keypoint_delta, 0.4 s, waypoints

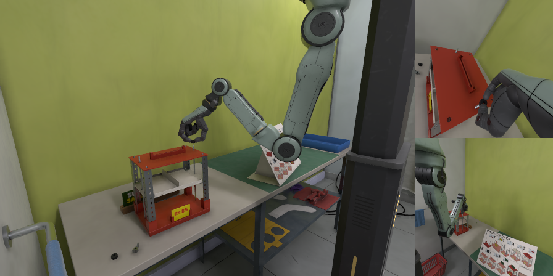R -67 237 892, 0 100 -1, -97 0 26, 5, tips 22 39 128, 24 71 130, 8 54 76, -13 52 67. Base. Camera 528, -1 24 97, 100 2 0

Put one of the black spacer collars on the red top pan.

R501504500495500501504500499t501505498i501495498m500500500r500499501 B500500500
